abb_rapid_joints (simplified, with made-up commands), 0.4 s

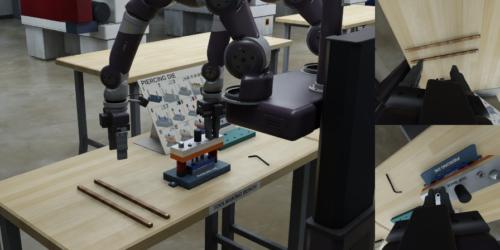R joints -30 34 41 93 0 12 -132, 359 -18 139, 0 0 -100, 32 95 0, 17. L joints 27 22 51 82 0 24 40, 389 359 184, 1 0 -100, 93 -37 1, 70. Torso joints 918. Base. Camera -702 1198 736, 66 -68 -33, -72 -69 0
T_ROB_R: MoveAbsJ [-29.7,34.3,40.7,92.9,0.3,12.2,-132.1], v10, fine, tool0;
T_ROB_R: g_MoveTo 17.1;
T_ROB_L: MoveAbsJ [27.4,22.4,51.2,81.9,0.4,24.1,40.2], v10, fine, tool0;
T_ROB_L: g_MoveTo 70.0;
Set_torso [918.4];
Set_base [0.0,0.0,0.0];

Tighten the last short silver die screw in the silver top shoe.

T_ROB_R: MoveAbsJ [-29.1,34.2,40.8,93.0,0.2,12.0,-166.3], v10, fine, tool0;
T_ROB_R: g_MoveTo 2.6;
T_ROB_L: MoveAbsJ [27.2,22.6,51.1,81.7,0.3,24.2,40.5], v10, fine, tool0;
Set_base [-0.1,0.1,0.0];
